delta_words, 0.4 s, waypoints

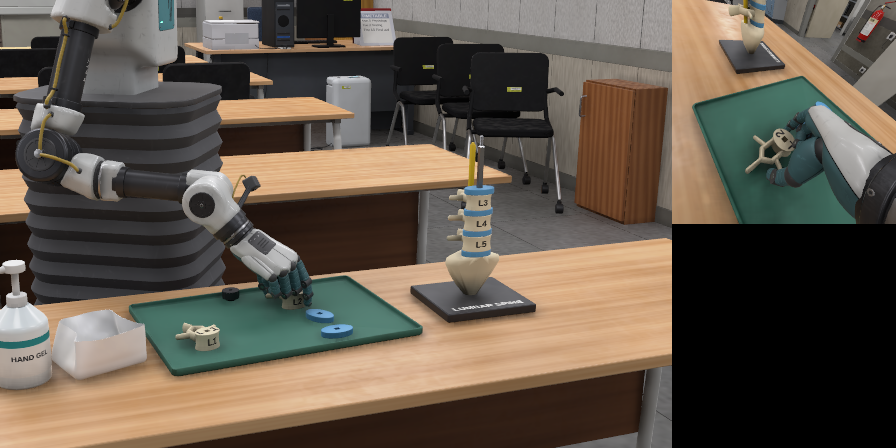R -81 551 1558, 19 93 30, 86 -1 -51, 43, tips 15 7 124, 15 86 126, 6 43 74, -10 40 66, -21 39 60. Base. Camera 575, 0 26 97, 100 -1 0

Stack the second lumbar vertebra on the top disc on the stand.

R right 0 close 24t500509500i500492500m500500500r500500500l500500500 B500500500
